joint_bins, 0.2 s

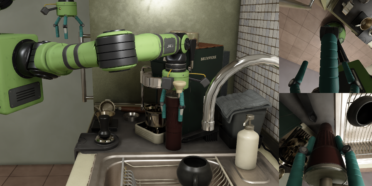R joints 64 113 -66 107 100 -88 -148, 264 -548 117, 0 0 -100, -59 -81 0, 52. L joints 133 8 -98 77 132 -98 69, 412 -19 334, 0 0 -100, 0 -100 0, 102. Torso joints 742. Camera -604 -845 439, 87 42 -26, 44 -90 0

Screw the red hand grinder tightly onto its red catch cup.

129 128 127 129 127 128 195 95 128 128 128 127 128 128 128 255 128
